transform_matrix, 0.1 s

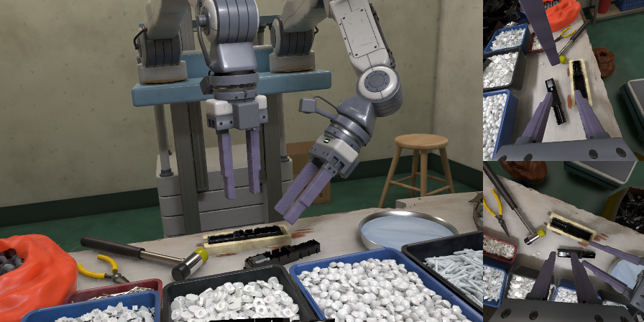R 847 -82 841, 0 0 -100, -26 97 0, 30. L 837 -10 788, 8 -69 -72, -99 -1 -10, 44. Camera 1409 -173 1048, -95 16 -28, 18 98 -7
right matrix: -0.966 -0.260 -0.005 0.847 -0.260 0.966 -0.004 -0.082 0.005 -0.002 -1.000 0.841; gripper: 0.030
left matrix: -0.065 -0.995 0.078 0.837 -0.721 -0.007 -0.693 -0.010 0.690 -0.101 -0.717 0.788; gripper: 0.044

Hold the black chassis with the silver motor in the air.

right matrix: -0.963 -0.270 -0.005 0.854 -0.270 0.963 -0.002 -0.078 0.006 0.000 -1.000 0.833
left matrix: 0.094 -0.982 0.165 0.862 -0.660 -0.186 -0.728 -0.030 0.746 -0.040 -0.665 0.775
